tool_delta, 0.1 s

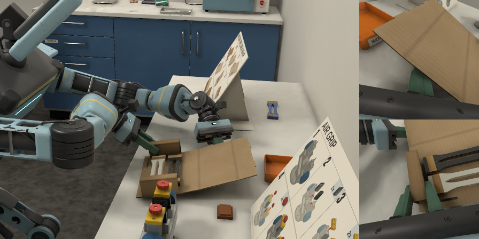R -61 601 1216, 81 59 -3, -4 0 -100, 24. L 147 617 1200, 28 46 -84, -95 0 -31, 0. Base. Camera 640, 1 39 92, 100 -2 0

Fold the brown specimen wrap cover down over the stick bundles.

R495500510500484500476 L503499499500500500501
